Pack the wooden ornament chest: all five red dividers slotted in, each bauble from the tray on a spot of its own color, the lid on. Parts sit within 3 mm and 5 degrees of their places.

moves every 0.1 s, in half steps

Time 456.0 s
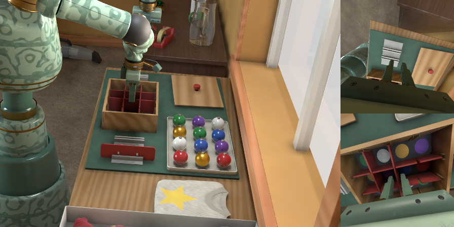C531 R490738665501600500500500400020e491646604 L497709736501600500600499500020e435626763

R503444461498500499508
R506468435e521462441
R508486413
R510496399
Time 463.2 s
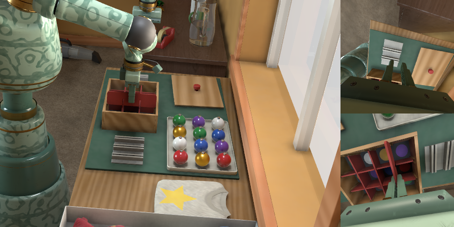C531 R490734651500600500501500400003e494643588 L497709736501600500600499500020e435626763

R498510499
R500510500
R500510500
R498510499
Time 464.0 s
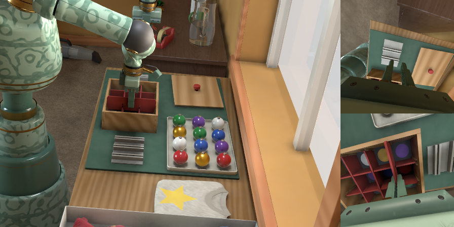C531 R490738651500600500501500400003e493646589 L497709736501600500600499500020e435626763

R500512500
R498510499
R498510499
R501510498
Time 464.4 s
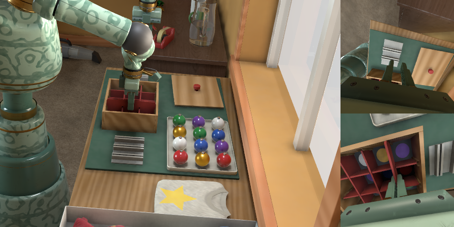C531 R490741651500600500501500400003e492648590 L497709736501600500600499500020e435626763

R501510498
R500510500
R500512500
R500512500
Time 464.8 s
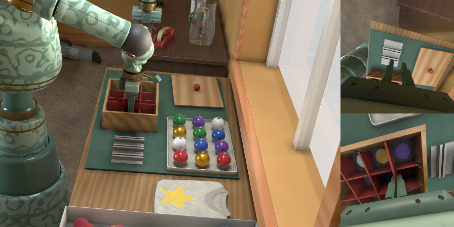C531 R490744651500600500501500400003e492649590 L497709736501600500600499500020e435626763

R498510499
R498510499
R500510500
R500510500
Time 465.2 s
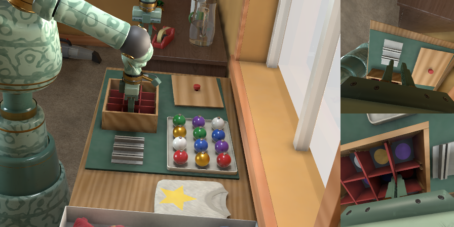C531 R490746651500600500500500400003e491651591 L497709736501600500600499500020e435626763

R498510499
R498510499500500500517
R500506500
hold
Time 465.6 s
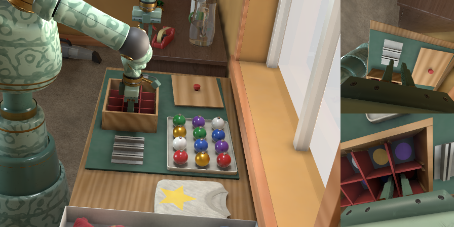C531 R490748651500600500501500400020e490652591 L497709736501600500600499500020e435626763

hold
hold
hold
hold
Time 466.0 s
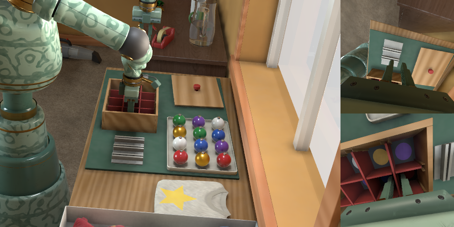C531 R490748651500600500501500400020e490652591 L497709736501600500600499500020e435626763

R500484500
R500464500e512472495
R498438499e519454491
R498420499
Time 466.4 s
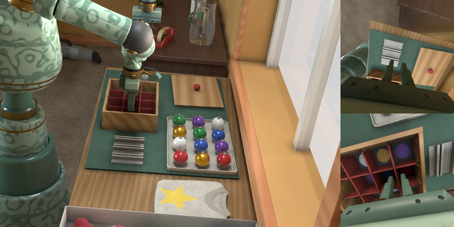C531 R490741651501600500500500400020e493647590 L497709736501600500600499500020e435626763

R499430498
R501452498
R498476499
hold
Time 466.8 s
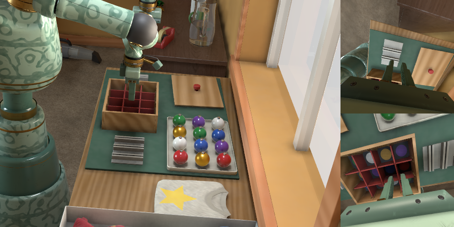C531 R490730651500600500500500400020e495640588 L497709736501600500600499500020e435626763

hold
R500500500
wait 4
R498498499 Le497508503
L500498500
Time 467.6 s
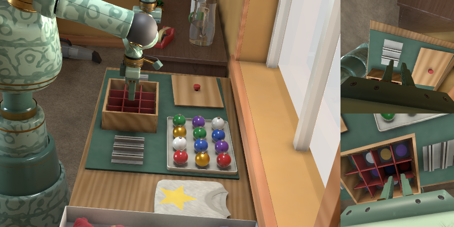C531 R490730651500600500500500400020e495640588 L498709736501600500600499500020e435627763

R500498500e507504498 L498498499e498508506
Re509506498 Le500508508
Re509510496 Le500512508
R500496500e510510495 Le500510508
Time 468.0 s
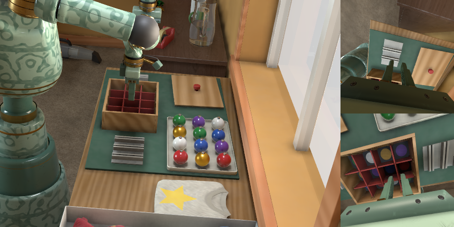C531 R490730651500600500500500400020e497641587 L497709736501600500600499500020e435629764

Re510512495 L500496500e499514510
Re512514495 Le499516510
Re512514495 Le499516510
Re512516495 Le499518510
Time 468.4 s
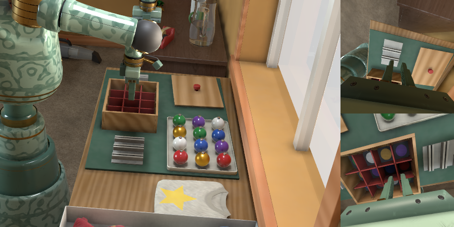C531 R490730651500600500500500400020e499644586 L497709736501600500600499500020e435632766

Re512514495 Le499518510
Re514516496 L501498498e500518508
Re514518496 Le501520511
R501498498e514518496 Le499522510
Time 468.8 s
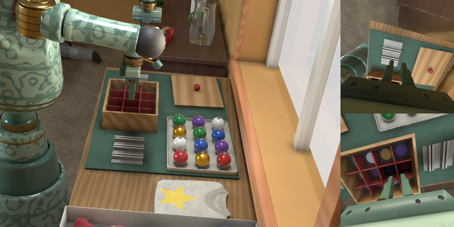C531 R490730651500600500500500400020e502648585 L497709736501600501600499500020e434636768

R501498498e514516496 Le499520510
Re513518498 Le502520509
Re513520498 Le502522509
Re513520498 L500498500498498501500e502524509
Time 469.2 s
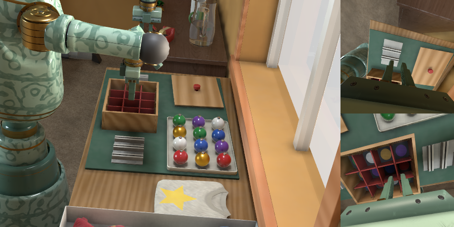C531 R490729651500600500500500400020e505652584 L497708736501600501600499500020e434641771

Re513520499 Le502524509
R498500499e513520499 L501500498500500500500e502522509
Re513520499 Le502522507
Re513520499 Le502522507
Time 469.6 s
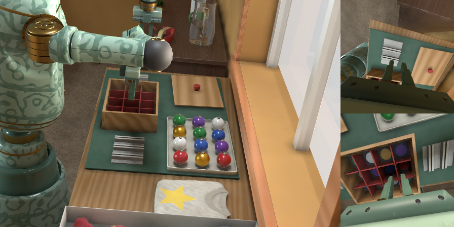C531 R490730651500600501500501400020e507656583 L497709736501600500600499500020e435646772

R500500500e512520501 Le502522507
Re510516501 Le502520507
Re508512500 L500500500e503516505
R499500498e506510502 Le503512503
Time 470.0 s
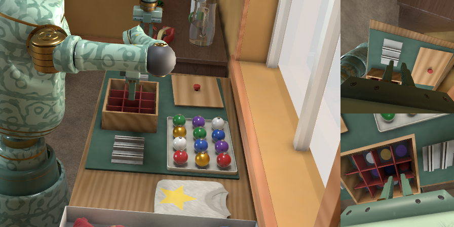C531 R490729651500600501500501400020e510659583 L498709736501600500600499500020e435650774

R499502498e504510501
Re501506502 L500502500
hold
hold
hold
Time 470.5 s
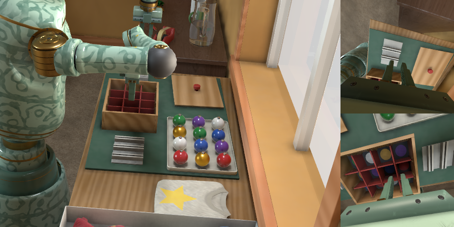C531 R490730651500600500500500400020e510660583 L497709736501600500600499500020e435651774

R511502499500500500504
R523500498
R547500497
R568500496
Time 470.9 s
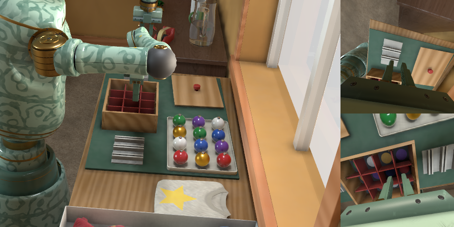C531 R494730651500600500500500400024e510660581 L497709736500600500600500500020e435651774

R587500496
R597500496
R599500495
R599502495
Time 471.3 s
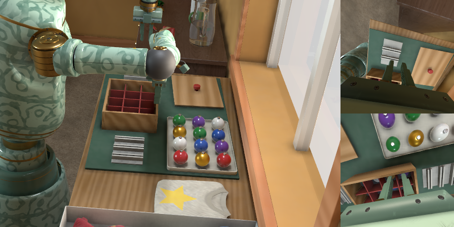C531 R515730649500600500500500400024e510660579 L498709736500600500600500500020e435651774

R591506495
R578510497
R557512497499500498500 L498498499
R534512499
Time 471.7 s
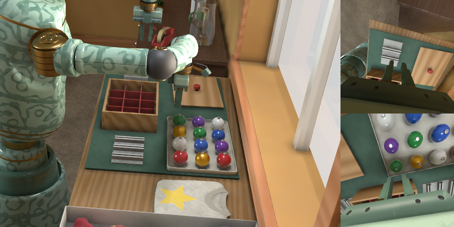C531 R532732648500600500500500400024e510661581 L498709736500600500600500500020e435651774

R515506500
R504502499
R498500499500500500500
hold
hold
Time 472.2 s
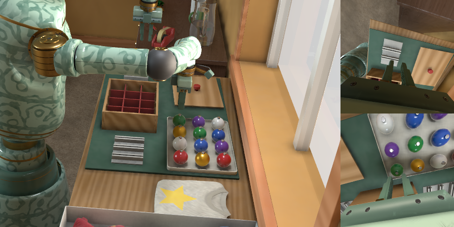C531 R534733648500600499500499400024e510662582 L497709736500600500600500500020e435651774

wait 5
R498498499
hold
hold
hold
R500506500
R500518500
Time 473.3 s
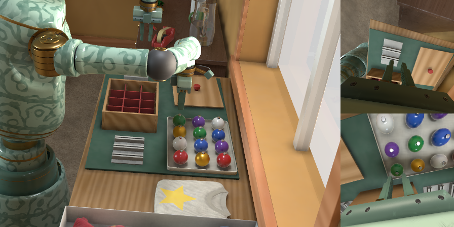C531 R534734648500600499500499400024e510662582 L497709736500600500600500500020e435651774

R500532500502500501500
R500540500
R500536500
R500522500
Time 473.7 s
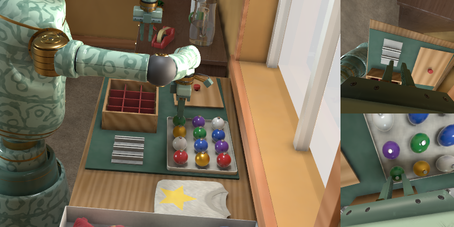C531 R534741648500600500500500400024e510666582 L497709736500600500600500500020e435651774

R498510499
hold
hold
R500498500500500500483
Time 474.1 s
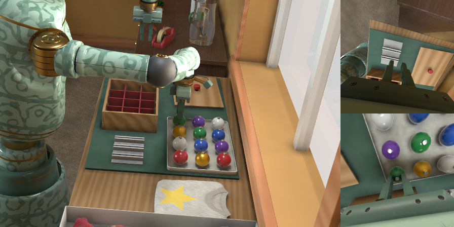C531 R534742648500600500500500400022e510667582 L497709736500600500600500500020e435651774

hold
hold
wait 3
R498486499
R498468499
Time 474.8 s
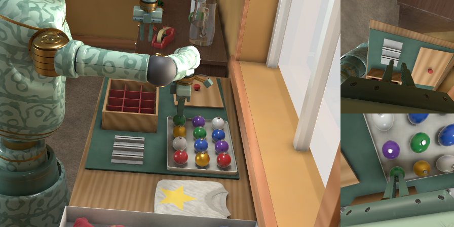C531 R534740648500600500500500400009e510667582 L498709736500600500600500500020e435651774

R496438499
R490418499
R470418498
R443432494
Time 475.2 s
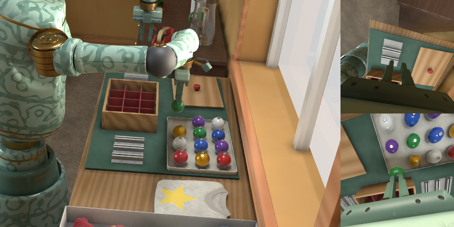C531 R531726648500600501500501400009e510658580 L497709736500600500600500500020e435651774

R415460490498500499500
R396482487
R385494488
R385500488
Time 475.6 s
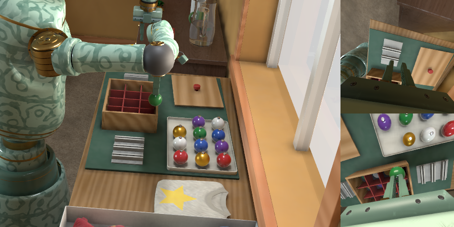C531 R508721646501600500500500400009e508655575 L497709736500600500600500500020e435651774

R383502487
R383502487e503500511
R387504489
R399508490
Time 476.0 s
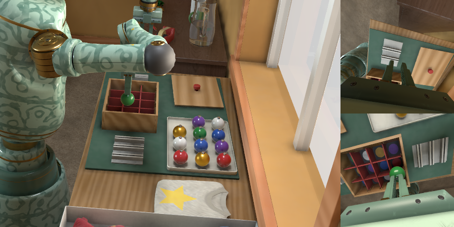C531 R484721644501600500500500400009e509655577 L497709736500600500600500500020e435652774

R425512493
R451516496
R475510499
R490504499
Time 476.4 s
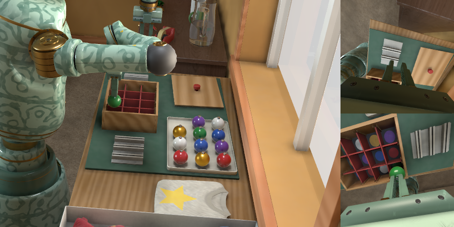C531 R475724643501600500500500400009e510657581 L497709736500600500600500500020e435651774

hold
hold
hold
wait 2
R499504502
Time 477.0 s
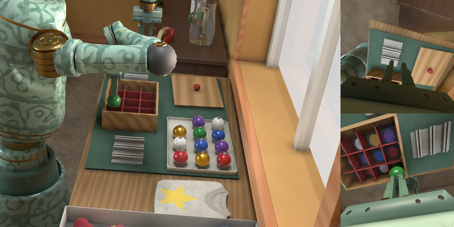C531 R475724643500600500500500400009e510658581 L497709736500600500600500500020e435651774

R499512504
R499524504
R498534501
R498546499
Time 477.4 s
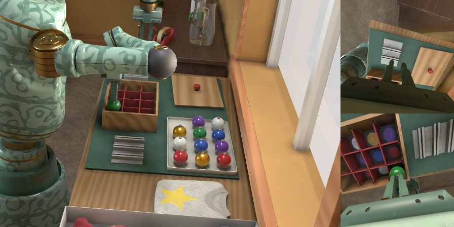C531 R475730644500600500500500400009e510661583 L497709736500600500600500500020e435651774

R500552500
R500548500
R500540500
R498528499
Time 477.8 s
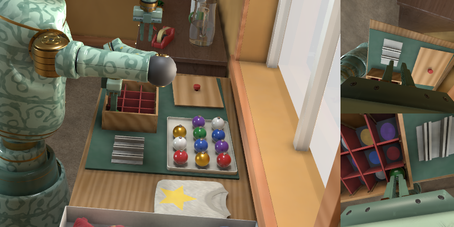C531 R475740644500600500500500400009e511668584 L497709736500600500600500500020e435651774

R498516499500500500511
hold
hold
hold
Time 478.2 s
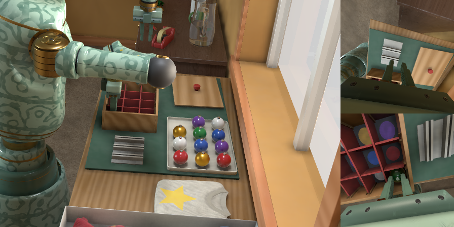C531 R475741644500600500500500400020e511669584 L497709736500600500600500500020e435651774

hold
hold
hold
R500486500
R500472500
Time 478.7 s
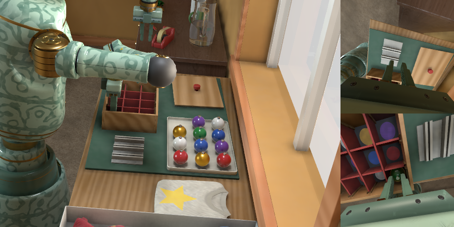C531 R475740644500600500500500400020e511668584 L497709736500600500600500500020e435651774

R507454498
R518446495
R543458489
R567478484500500500504
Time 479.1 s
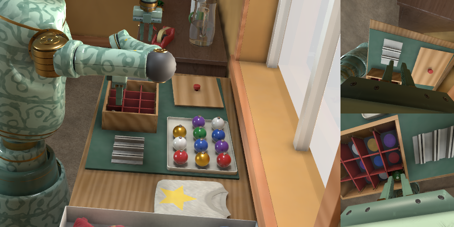C531 R482730642500600500500500400022e510662579 L497709736500600500600500500020e435651774

R591492478e486480440
R604498478e486482448
R609498477
R609500475
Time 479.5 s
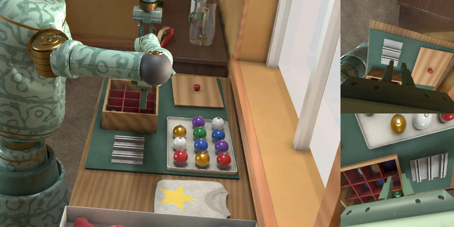C531 R504730637500600500500500400024e507659568 L497709736500600500600500500020e435651774

R611500475
R609500477501500498500
R602502479
R591506478
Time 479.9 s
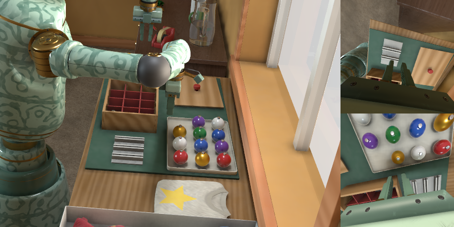C531 R526730632500600500500500400024e506659564 L497709736501600500600499500020e435651774

R567512484
R542514491
R520510497
hold
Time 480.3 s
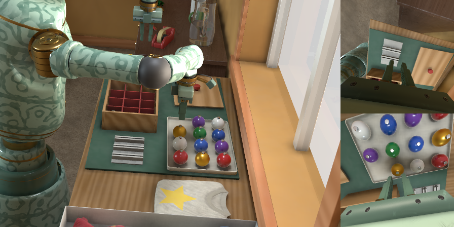C531 R534733629500600500500500400024e506660565 L497709736500600500600500500020e435651774

hold
hold
hold
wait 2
R498506499
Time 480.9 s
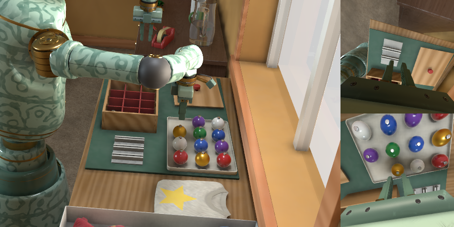C531 R534733630500600500500500400024e506660565 L497709736500600500600500500020e435651774

R497518497
R497532497
R498542499
R500536500
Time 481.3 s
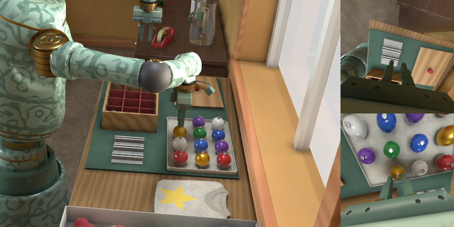C531 R534740629500600500500500400024e507664566 L497709736500600500600500500020e435651774

R498524499
R500510500
hold
hold
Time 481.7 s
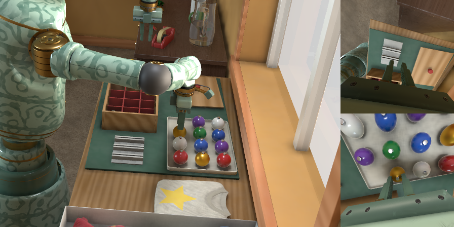C531 R534742629500600500500500400024e507665566 L497709736500600500600500500020e435651774

R498500499500500500483
hold
hold
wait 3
R499488498
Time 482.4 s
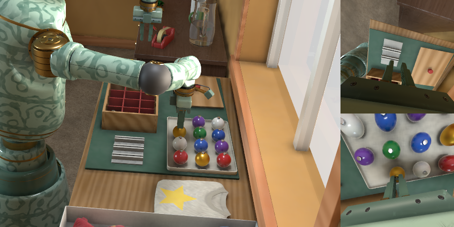C531 R534742629500600500500500400009e507665566 L497709736500600500600500500020e435651774

R498472499
R499444502
R496424505
R485420516
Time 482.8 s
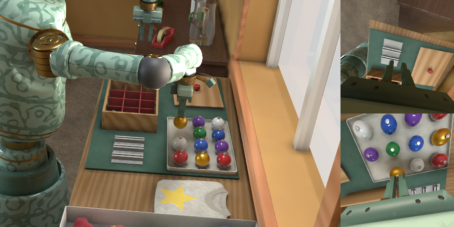C531 R533730630500600500500500400009e506660565 L497709736500600500600500500020e435651774

R472430532
R458452552e506466537
R445474570e512482553
R438490580e514494566
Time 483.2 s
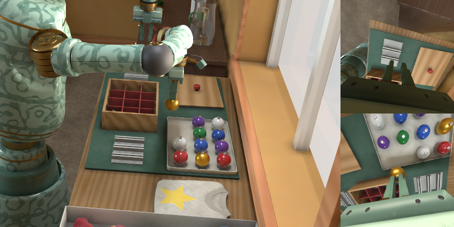C531 R524721643500600500500500400009e507654572 L497709736500600500600500500020e435651774

R435498583
R432500585
R432500585
R434498585
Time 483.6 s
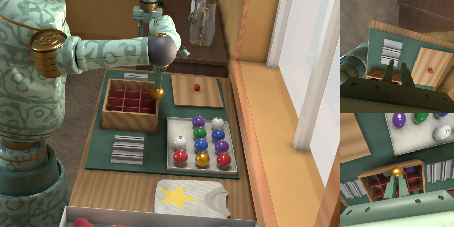C531 R510721661500600500500500400009e510654588 L497709736500600500600500500020e435651774

R435500583
R435500583
R433500583
R438502578
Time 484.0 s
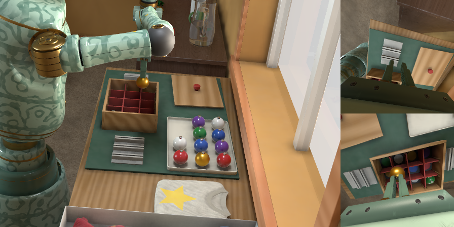C531 R497721679500600500500500400009e509655607 L497709736500600500600500500020e435651774

R445506568
R461512549
R475514528
R488508511
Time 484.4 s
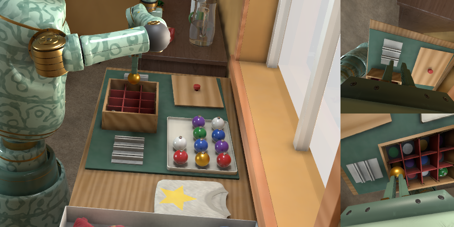C531 R490724689500600500500500400009e505657619 L497709736500600500600500500020e435651774

R497502503
hold
hold
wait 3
R500504500
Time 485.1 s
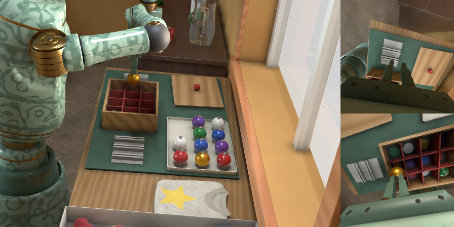C531 R490724689500600500500500400009e505658620 L497709736500600500600500500020e435651774

R500512500
R500522500
R501534498
R501546498
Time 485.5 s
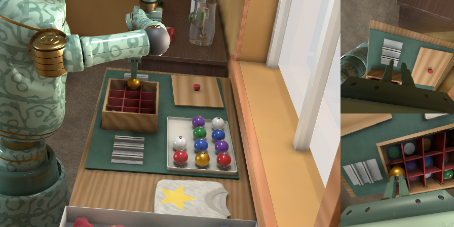C531 R490730689500600500500500400009e506660620 L497709736500600500600500500020e435651774

R498552499
R498548499
R498540499
R500526500
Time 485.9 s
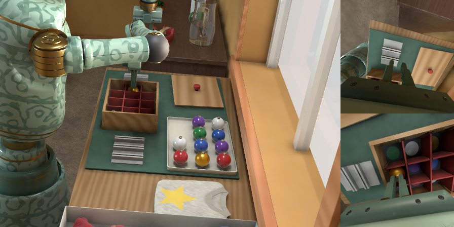C531 R490740689500600500500500400009e506667621 L497709736500600500600500500020e435651774

R500516500500500500511
hold
hold
hold
